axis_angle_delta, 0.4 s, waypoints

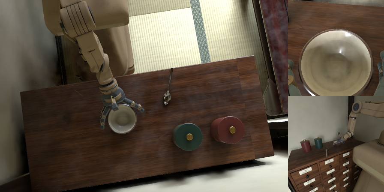R 516 100 37, 77 16 -61, 21 -98 0, 106, tips 0 -75 115, 10 74 116, -10 74 116. Camera 568 162 1118, -11 3 -99, 16 99 1

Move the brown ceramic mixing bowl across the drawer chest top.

gripper: 10.0; thumb: 0.0 1.9 0.7; index: 0.0 -1.9 0.7; middle: 0.0 -1.9 0.7
